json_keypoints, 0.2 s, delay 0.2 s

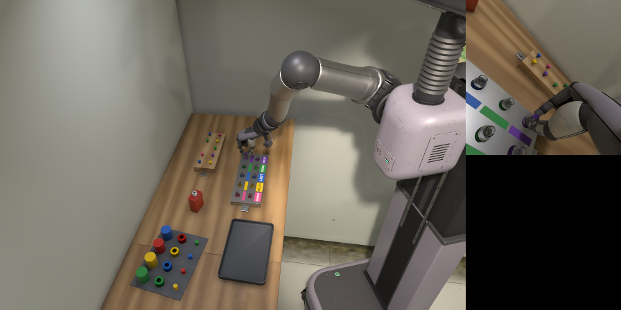R 425 -332 47, 4 -2 -100, 86 -50 5, 1, tips 14 29 105, 13 48 106, 6 38 54, -8 36 48. Base. Camera 611 619 889, -11 -74 -66, -98 20 -6
{"arm": {"points": [419.6, -329.9, 166.7, 415.3, -327.1, 46.3, 433.9, -337.9, 47.3], "thumb": [13.7, 28.9, 104.7], "index": [13.2, 48.1, 106.1], "middle": [5.5, 37.9, 53.8], "ring": [-8.3, 35.7, 47.8]}, "base": [0.0, 0.0, 0.000]}

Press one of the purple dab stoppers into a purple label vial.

{"arm": {"points": [419.6, -329.6, 164.0, 415.8, -327.0, 43.6, 433.1, -337.0, 44.5], "thumb": [13.8, 38.2, 101.6], "index": [14.4, 39.1, 103.2], "middle": [5.5, 37.8, 53.6], "ring": [-8.3, 35.8, 47.7]}}
